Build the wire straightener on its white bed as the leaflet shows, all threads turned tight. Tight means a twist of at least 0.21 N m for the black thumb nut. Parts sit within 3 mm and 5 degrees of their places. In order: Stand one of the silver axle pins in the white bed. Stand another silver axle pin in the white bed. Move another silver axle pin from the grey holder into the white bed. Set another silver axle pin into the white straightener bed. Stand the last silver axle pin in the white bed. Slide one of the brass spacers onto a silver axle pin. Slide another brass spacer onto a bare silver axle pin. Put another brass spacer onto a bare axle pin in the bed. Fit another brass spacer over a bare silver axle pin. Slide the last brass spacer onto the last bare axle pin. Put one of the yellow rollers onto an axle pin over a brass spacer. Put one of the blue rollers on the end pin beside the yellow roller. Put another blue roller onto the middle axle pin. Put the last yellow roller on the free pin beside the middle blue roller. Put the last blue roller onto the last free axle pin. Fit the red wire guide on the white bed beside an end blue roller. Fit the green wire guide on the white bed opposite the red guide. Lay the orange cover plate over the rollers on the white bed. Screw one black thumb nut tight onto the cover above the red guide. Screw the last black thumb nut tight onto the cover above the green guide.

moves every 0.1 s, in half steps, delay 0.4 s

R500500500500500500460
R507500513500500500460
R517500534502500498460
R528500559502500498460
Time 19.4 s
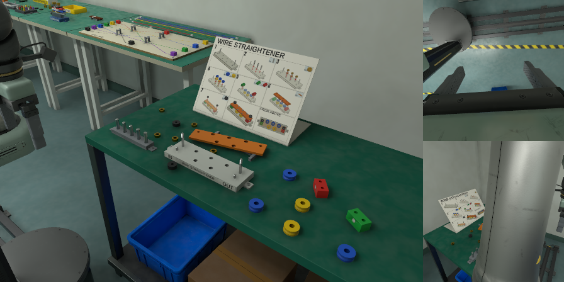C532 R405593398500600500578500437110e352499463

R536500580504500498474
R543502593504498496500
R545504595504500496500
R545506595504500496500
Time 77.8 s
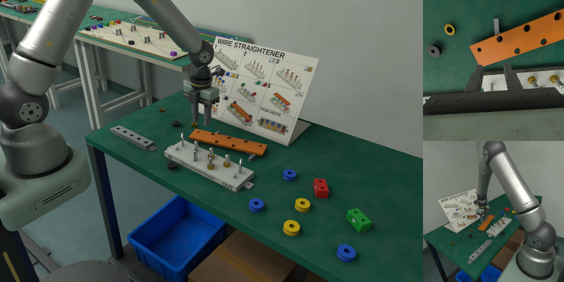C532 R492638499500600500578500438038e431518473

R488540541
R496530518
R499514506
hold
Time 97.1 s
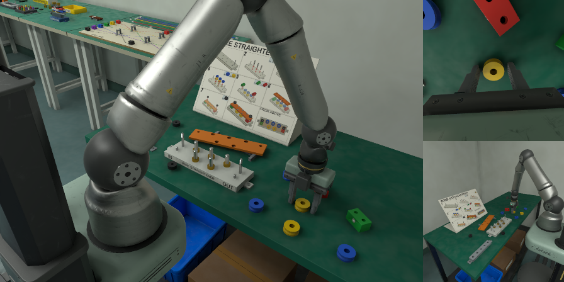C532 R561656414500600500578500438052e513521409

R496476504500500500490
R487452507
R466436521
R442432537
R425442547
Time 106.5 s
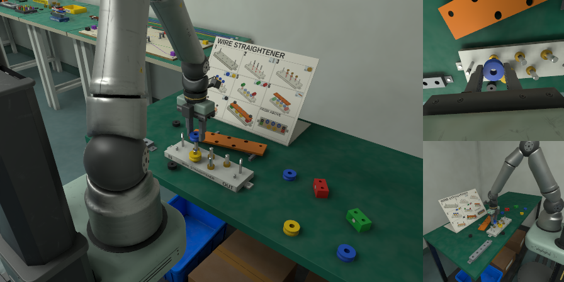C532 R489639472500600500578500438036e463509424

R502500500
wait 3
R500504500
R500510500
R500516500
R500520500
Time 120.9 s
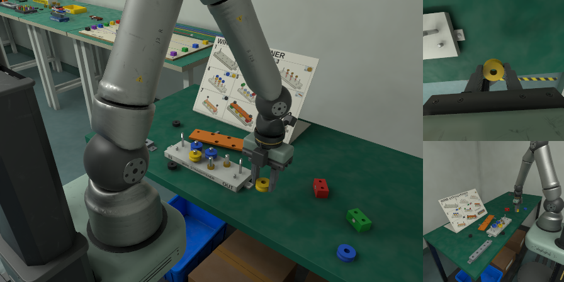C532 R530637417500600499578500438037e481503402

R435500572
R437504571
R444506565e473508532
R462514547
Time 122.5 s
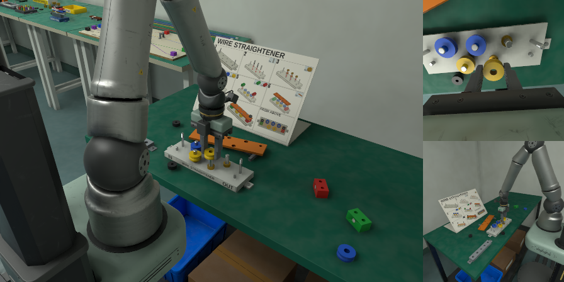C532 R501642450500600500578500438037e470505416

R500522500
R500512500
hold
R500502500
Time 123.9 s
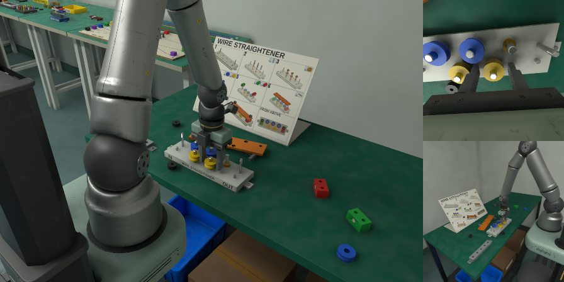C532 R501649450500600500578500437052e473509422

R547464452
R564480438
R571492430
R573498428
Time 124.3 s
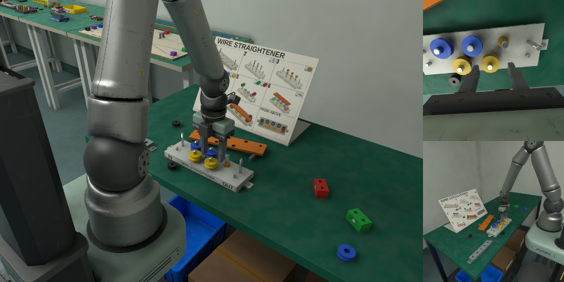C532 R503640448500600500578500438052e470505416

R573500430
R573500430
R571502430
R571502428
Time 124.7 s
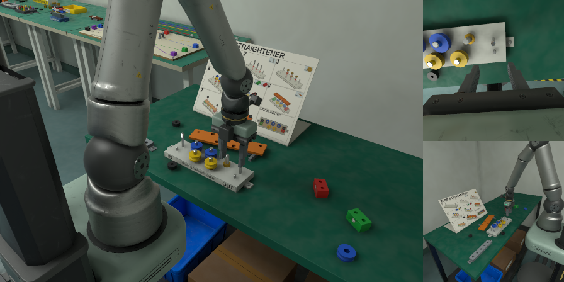C532 R519636432500600500578500438052e476502406

R571502430
R573502430
R573504430e547516492
R573504428e549518492
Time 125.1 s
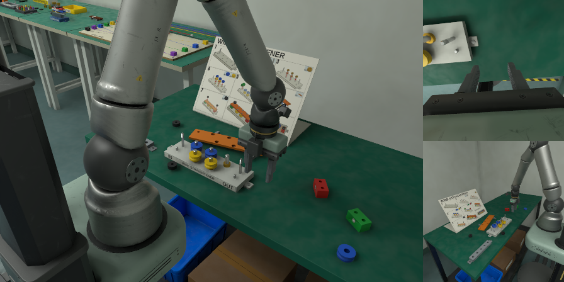C532 R533636419499600500578500438052e483503403

R571506430
R571508430
R571512430
R570514432
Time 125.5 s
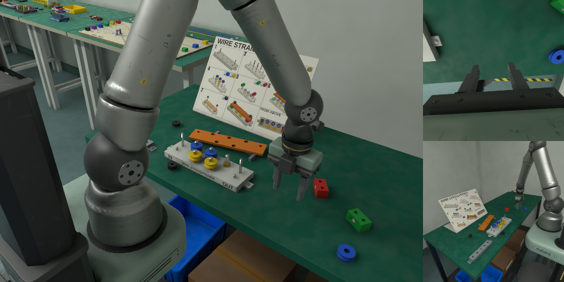C532 R549637403499600500578500438052e493506400

R568520434
R562526439
R542532458
R522532480
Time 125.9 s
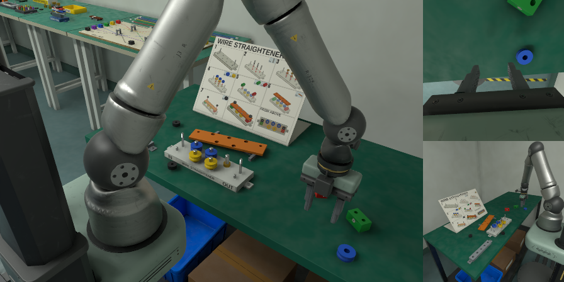C532 R565639387499600500578500438052e505511397

R509520493
hold
hold
hold
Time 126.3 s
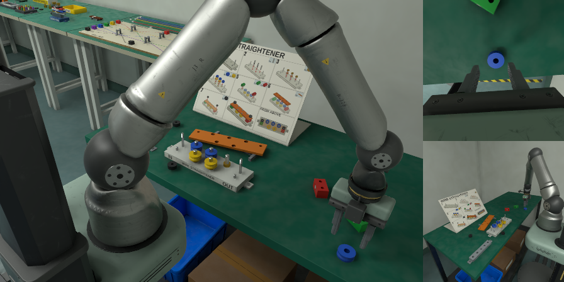C532 R577646376499600500578500438052e519520391

R498522500
R498544500
R500546502
R500534500
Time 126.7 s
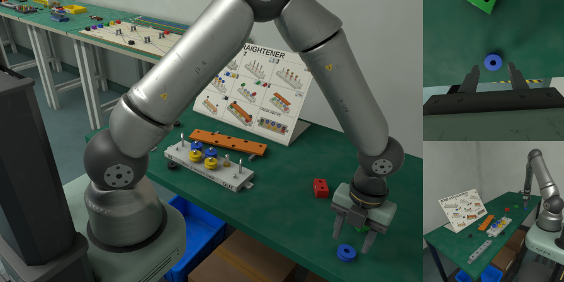C532 R577647375500600500578500438052e519520391

R500518500
R500506500
hold
hold
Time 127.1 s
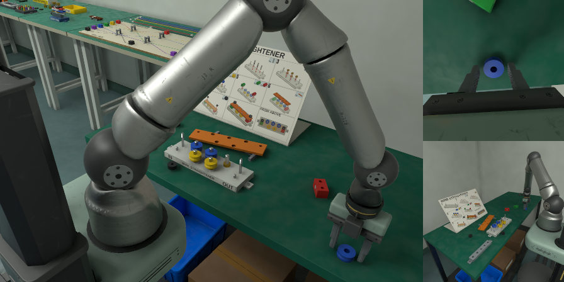C532 R577655376500600500578500438052e523524391

R500500500500500500460
R500500500500500500460
R500500500500500500460
R500500500500500500490
R498488502500500500490e491494507
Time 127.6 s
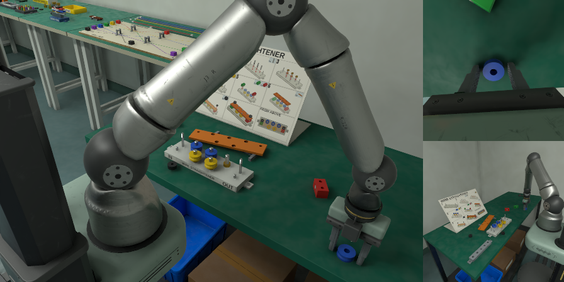C532 R577656376500600500578500438052e525525391

R495468506500500500490e479482510
R484448521e461466512
R468438537e444454519
R453440556e435454526
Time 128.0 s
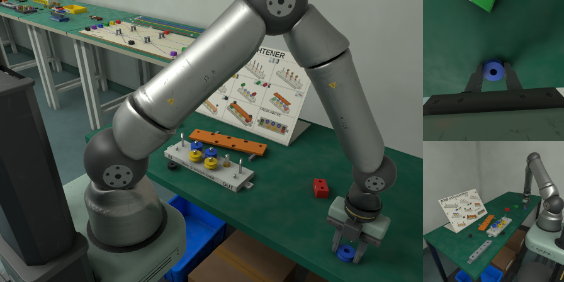C532 R577656376500600500578500438037e525525391

R446452567e433458528
R441466573e436466524
R437474575e438470522
R437480577e442474521
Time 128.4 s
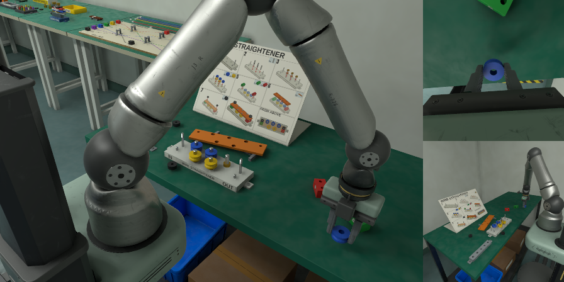C532 R571643384500600500578500437037e512516396

R437484579e446478519
R437488577e450482518
R437492577e452486516
R437494579e456488516
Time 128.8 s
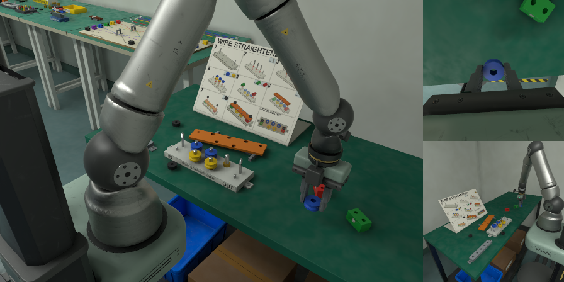C532 R559637398500600500578500438037e502510400

R435496578e458490516
R437498579e460492518
R437498579
R437498579
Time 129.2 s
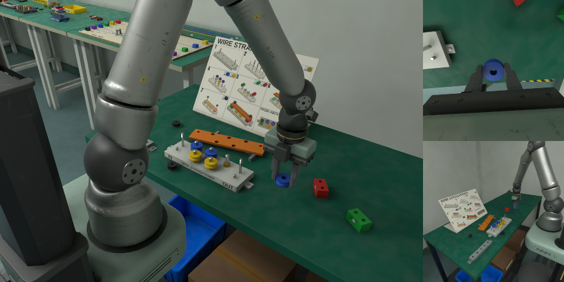C532 R544635416500600499578500437037e490506404

R435502578
R437506579
R439510575
R450518560
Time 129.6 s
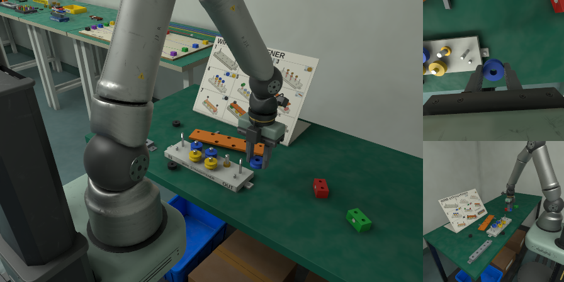C532 R530634433500600499578500437037e481504408

R468526537
R486524517
R495510508
hold
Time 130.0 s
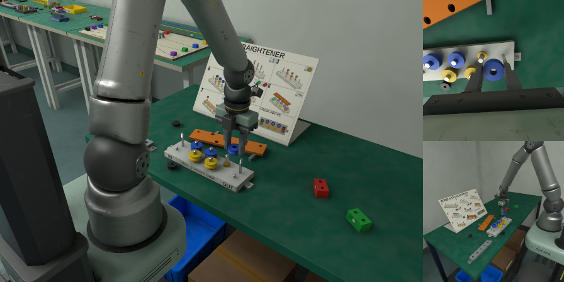C532 R516636450500600499578500438037e474505414

hold
R500500498
R500504498
R500508500
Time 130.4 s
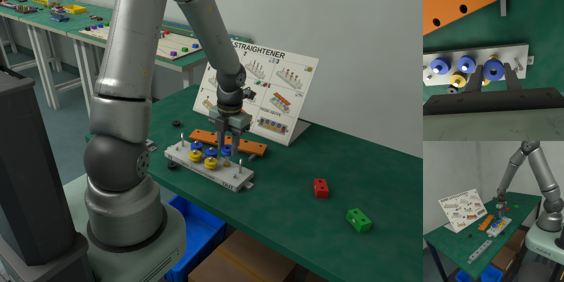C532 R513639454500600500578500438037e474507418

R500512500
R500516500
R500522500
R500530500
R500530500
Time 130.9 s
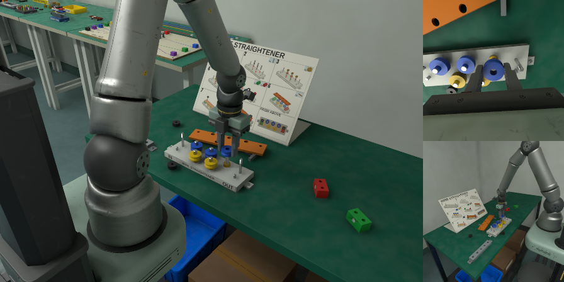C532 R513641453500600500578500438037e475508419

R500526500
R500518500
hold
hold
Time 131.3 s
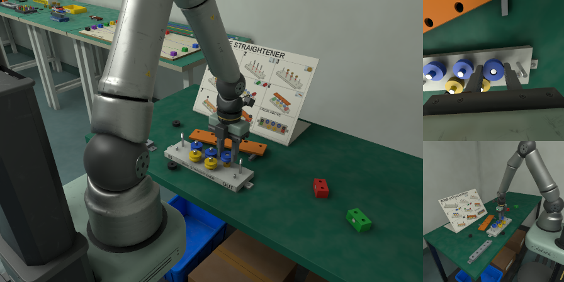C532 R513646454500600500578500438037e477510422

hold
R500502500500500500511
hold
hold
hold
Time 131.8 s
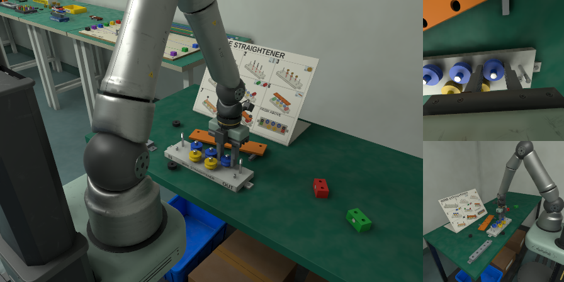C532 R513649453500600500578500438037e479512425

R500486500
R500466500
R506444497500498500500
R517426493500496500500
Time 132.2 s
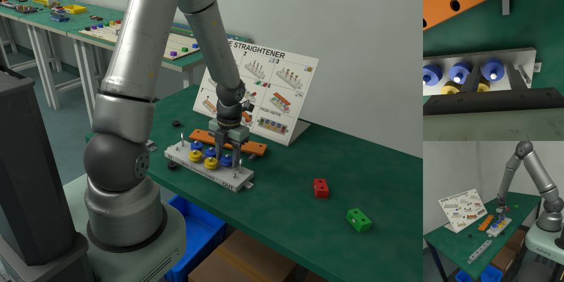C532 R513649453500600500578500438048e479512425

R535434487500490500500
R558464479500484500500
R579488471500480500500
R589496466500478500500e542512504
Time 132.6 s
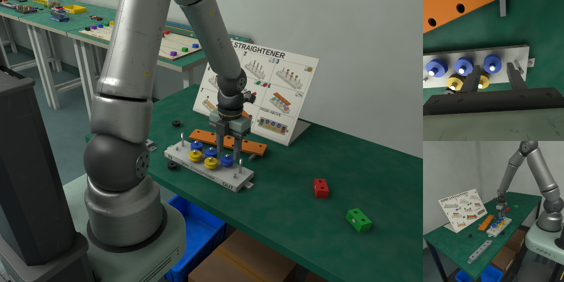C532 R515638453500600500579500439048e475506417

R594500464500476500500
R595504467500474500500
R596504465500474500500
R594504464500476498500
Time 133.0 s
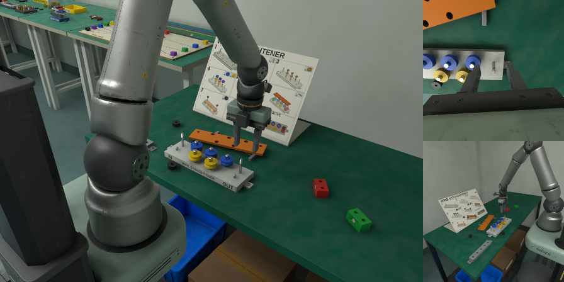C532 R531633447500600500587500451048e481506413

R593508466500476498500
R593512466500476500500
R591520466500476500500
R585528468500474498500
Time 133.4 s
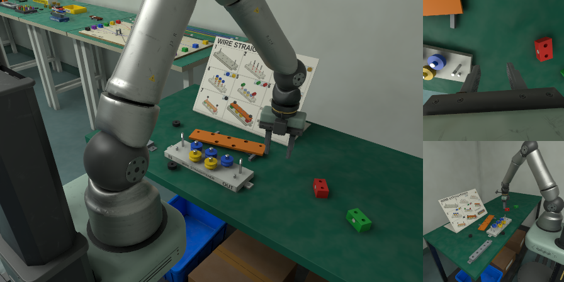C532 R552633439500600500595500469048e493511413

R566536476500480498500
R537538487
R514530495
R504514498
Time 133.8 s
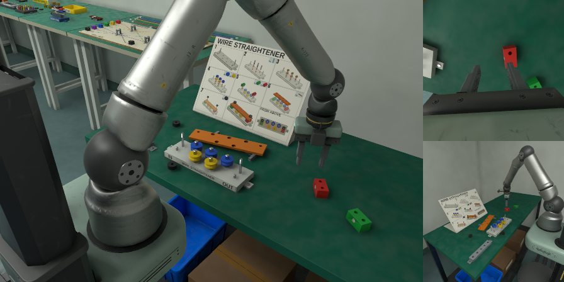C532 R570637432499600500599501485048e505516412

hold
hold
hold
R500524500500500500496
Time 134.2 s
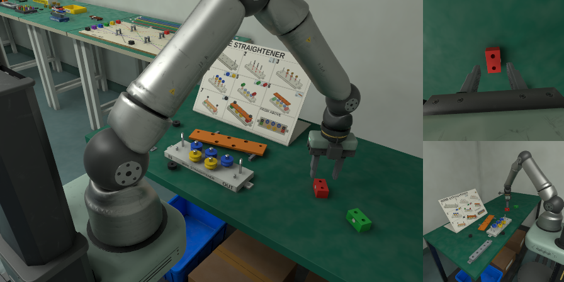C532 R578644430500600500600500492048e514523412

R500546502
R500550502
R500538500
R500522498
hold
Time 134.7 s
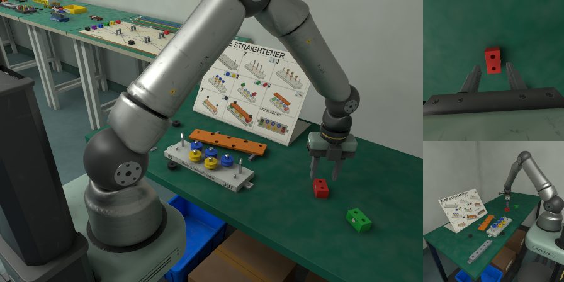C532 R577648430500600500600500491044e516526413

hold
hold
R500500500500500500460
R500500500500500500460
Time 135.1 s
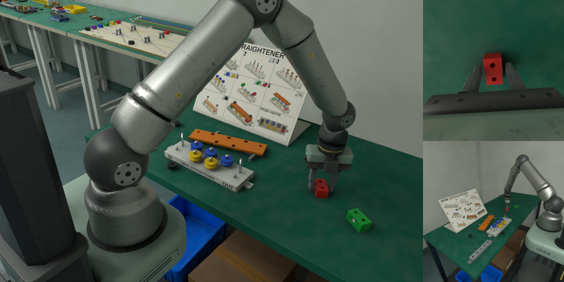C532 R578654430500600500600500491044e519529414

R500500500500500500470
hold
R500496500
R498480502e486490503
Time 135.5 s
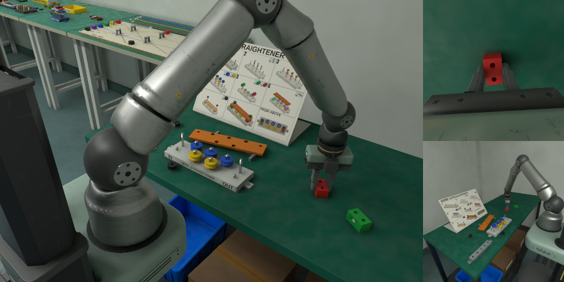C532 R577654429500600500600500491029e519529414

R494458501500502500500e474476500
R478438504500506500500e458460494
R461428509500512500500
R441432513500518500500
R426444515500522502500
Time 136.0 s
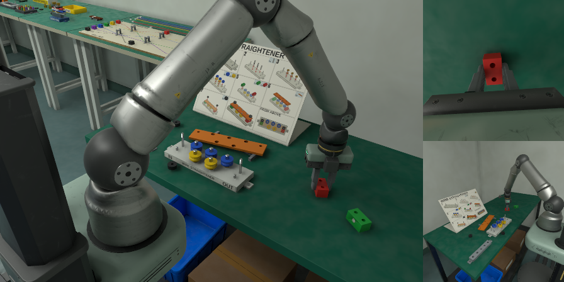C532 R577653430500600500600500491029e518528414

R416460516500524502500
R410472518498526500500
R408482518498526500500
R406488520500526502500
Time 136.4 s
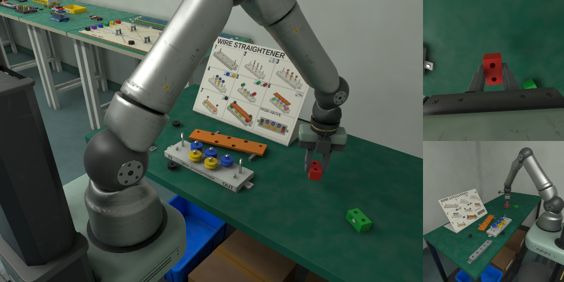C532 R569638431501600500598500483029e506517412

R406494520500528502500
R406498520500528500500
R410504518500526500500
R420508517500524500500
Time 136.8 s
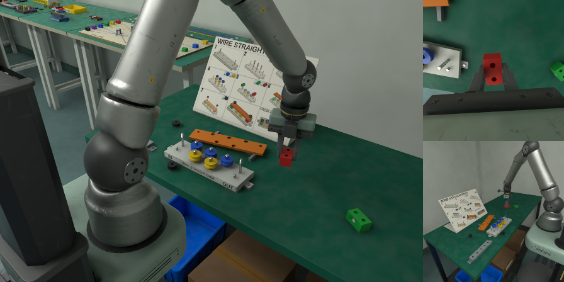C532 R549631435501600500593499464029e490508411

R443514513500516502500
R469520505500508502500
R490516501
R496504502
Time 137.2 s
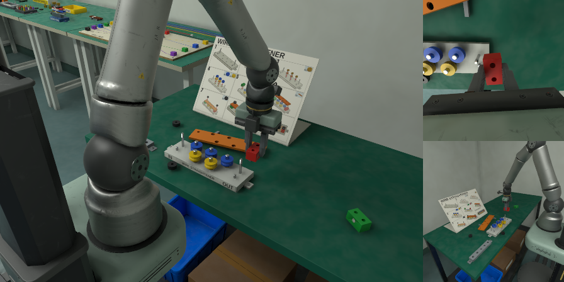C532 R528631439501600500584499445029e478504408

hold
hold
R502504500
R502510500
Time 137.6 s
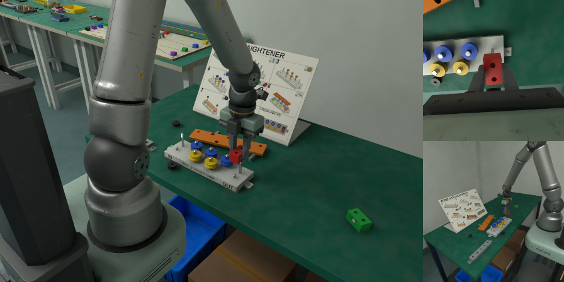C532 R520634441500600499579500438029e476504409

R500514500
R500516500
R500518500
R500520500
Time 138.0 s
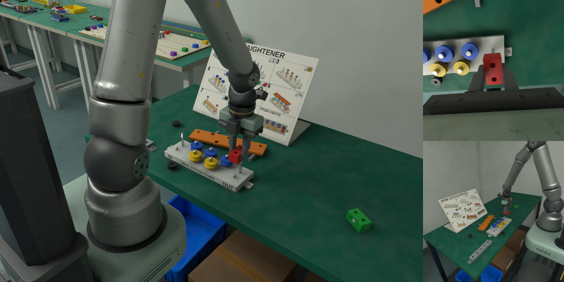C532 R520635441500600500579500438029e476504410

R500516500
R500512500
R500506500
hold
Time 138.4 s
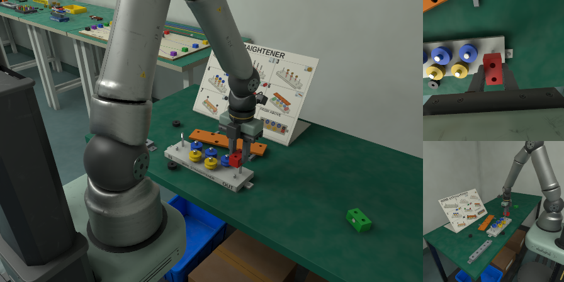C532 R520639441500600500579500438029e478506413

hold
R500512500
R500524500
R500530500
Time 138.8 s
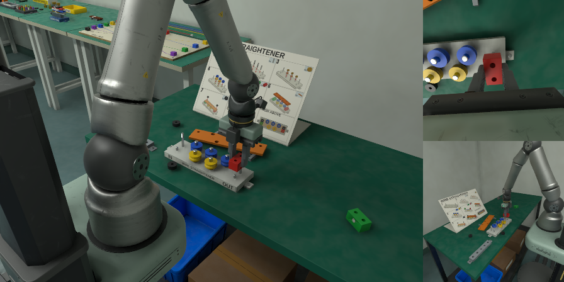C532 R520641441500600500579500438029e479506414

R500530500
R500524498
R500516500
R498508500
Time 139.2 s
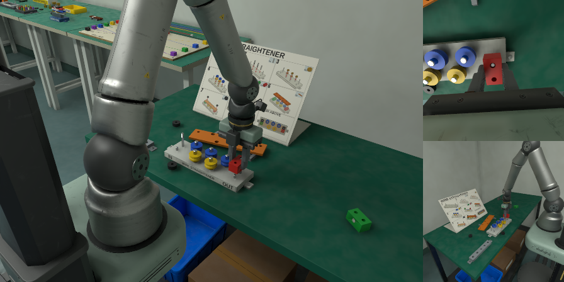C532 R520644441500600500579500438029e481508416

hold
R500500500
hold
R500500500500502500515
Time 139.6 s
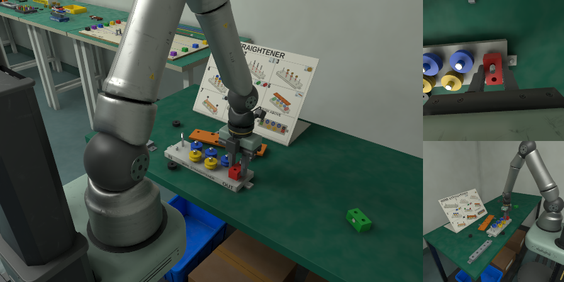C532 R520649441500600500579500438029e484510419

hold
R500500500500500500500
hold
R500496500
R500478500
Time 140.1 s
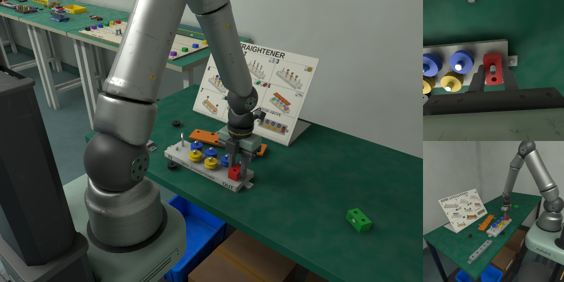C532 R520649441500600500578500438044e485510419

R502456498e468478477
R509440495500496500500
R517436490500492500500
R542450476500484500500
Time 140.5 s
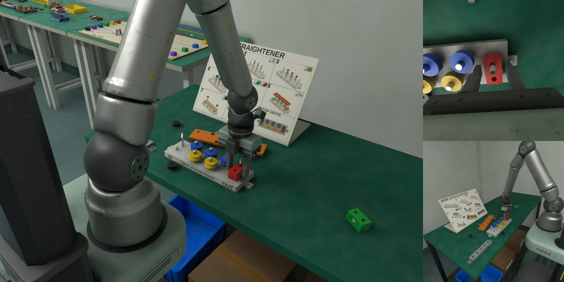C532 R520647441500600500578500438044e483509418

R568470462500474500500
R578488457500470500500
R578496455500470500500
R576498457500470500500
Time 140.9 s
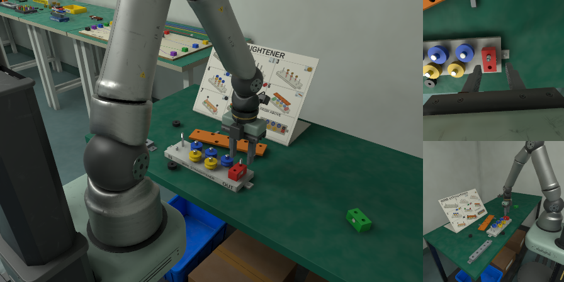C532 R523636439500600500581500442044e478505411

R578500455500470500500
R576502455500470500500
R578502457500470500500
R578502455500470498500
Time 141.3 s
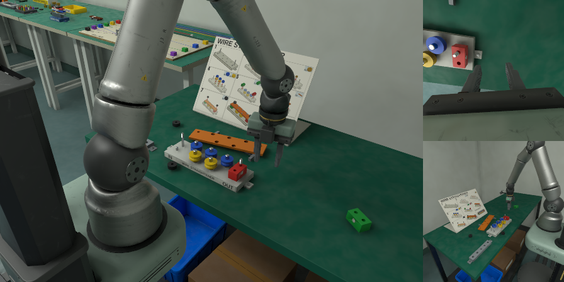C532 R542633429500600500593500464044e487506406

R576504455500470498500
R576506455500470498500
R578508457500470500500e551528491
R578510457500470500500
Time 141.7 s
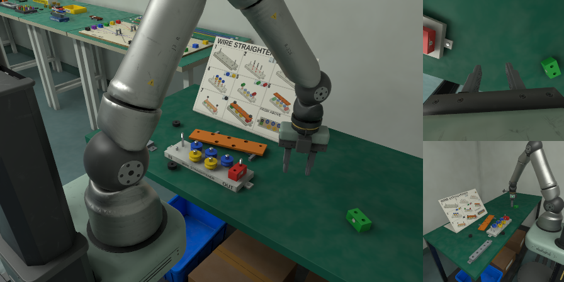C532 R558633420499600500599501484044e496509404

R576514457500470498500
R576522455500470498500
R570530458500472500500
R549536472500482500500
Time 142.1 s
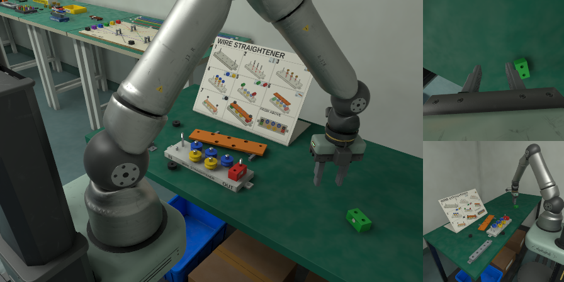C532 R577635409499600500599501511044e511516400

R525536486500490498500
R508522497
hold
hold
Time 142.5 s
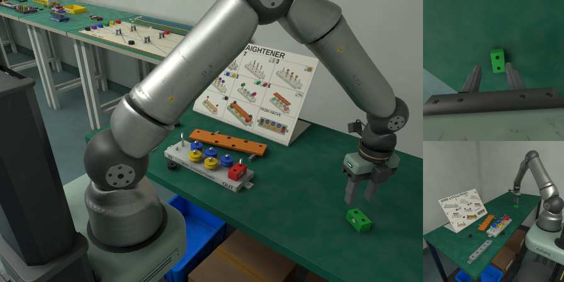C532 R591640401499600500596501529044e520522396

hold
R500524500
R500546500
R502550500
